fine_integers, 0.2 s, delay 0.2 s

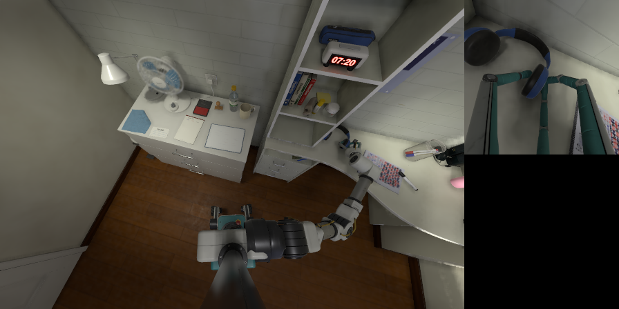R 569 -827 44, 67 -41 -61, -52 -85 0, 22, tips 0 -30 199, 5 10 195, -4 10 196. Base. Camera 130 -15 1015, 38 -1 -93, -4 -100 -1
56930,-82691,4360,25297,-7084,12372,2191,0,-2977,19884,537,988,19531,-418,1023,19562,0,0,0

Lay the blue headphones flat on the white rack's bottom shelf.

55402,-82015,8114,25300,-7087,12374,656,0,555,18755,-267,-1553,18733,430,-1948,18552,-3,0,0
